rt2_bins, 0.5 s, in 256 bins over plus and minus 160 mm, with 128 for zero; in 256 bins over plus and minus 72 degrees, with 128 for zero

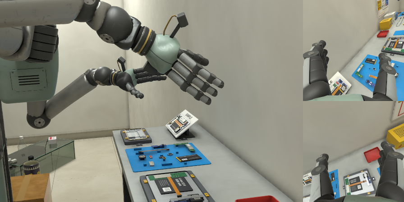R 441 -487 1188, 86 -9 -50, -29 -90 -33, 126, tips 0 -75 145, 23 74 147, 0 74 147, -23 74 147. L 461 41 1093, 62 -78 -7, -72 -54 -43, 126, tips 0 76 145, 23 -74 147, 0 -74 147, -23 -74 147. Base. Camera 98 -1240 1298, 27 94 -20, 96 -28 -4

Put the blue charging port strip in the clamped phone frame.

0 128 128 128 128 128 128 0 128 128 128 128 128 128 128 128 128 128 128 128 128 128 128 128 128 128 0 128 128 128 128 128 128 128 128 128 128 128 128 140 78 128
